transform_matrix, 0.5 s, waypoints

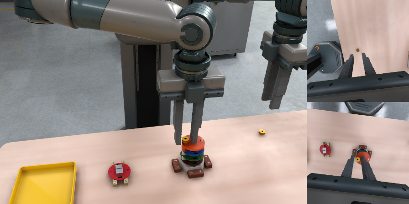R 647 46 93, -1 0 -100, -6 100 0, 26. L 542 286 114, 0 0 -100, 99 10 0, 30. Camera 1161 -69 532, -83 7 -55, 8 100 0
right matrix: -0.998 -0.058 -0.008 0.647 -0.058 0.998 -0.002 0.046 0.008 -0.002 -1.000 0.093; gripper: 0.026
left matrix: -0.101 0.995 -0.003 0.542 0.995 0.101 0.003 0.286 0.003 -0.002 -1.000 0.114; gripper: 0.030

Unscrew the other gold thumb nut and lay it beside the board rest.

right matrix: -0.348 0.937 -0.004 0.648 0.937 0.348 0.001 0.046 0.003 -0.003 -1.000 0.093
left matrix: -0.101 0.995 -0.002 0.542 0.995 0.101 0.003 0.286 0.003 -0.002 -1.000 0.114
